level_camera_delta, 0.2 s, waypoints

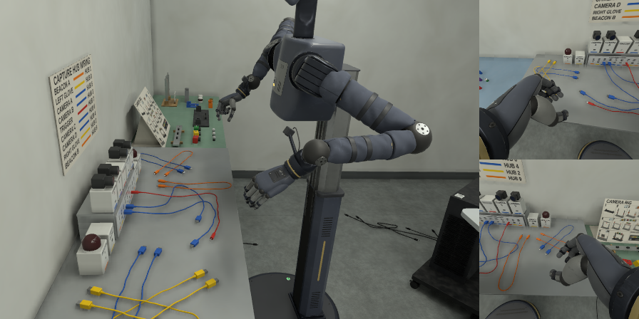R -46 535 1712, -10 85 -51, -98 0 20, 17, tips 15 24 125, 15 70 125, 6 44 74, -10 40 66, -21 39 59. L 74 535 980, -26 85 45, 86 0 51, 30, tips 15 -24 124, 21 -69 125, 4 -69 125, -12 -70 122, -27 -72 109. Base. Camera 776, 2 40 92, 100 -5 0

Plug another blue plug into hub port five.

R500500500500500500499t500500500i500500500m500499499r500500500l501499499 L500500500t500500500i500500500m500500500r500500500l500500500 B501500430
